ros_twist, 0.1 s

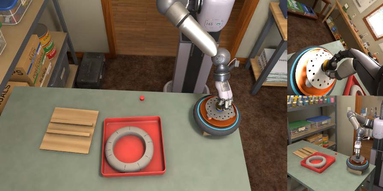R 565 -5 167, -1 -1 -100, 96 29 -1, 33, tips 13 17 104, 20 63 105, 5 62 105, -8 34 55. Base. Camera 1128 -301 984, -58 -3 -81, -5 100 0

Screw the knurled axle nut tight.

twist: {linear: {x: 0.001, y: -0.004, z: 0.000}, angular: {x: 0.00, y: 0.01, z: 0.35}}
gripper: {position: 0.029}
thumb: {thumb_x: -0.001, thumb_y: 0.012, thumb_z: 0.000}
index: {index_x: 0.001, index_y: 0.030, index_z: 0.001}
middle: {middle_x: 0.010, middle_y: 0.036, middle_z: 0.002}
ring: {ring_x: 0.000, ring_y: 0.000, ring_z: 0.000}
cmd_vel: {linear: {x: 0.000, y: 0.000}, angular: {z: 0.00}}
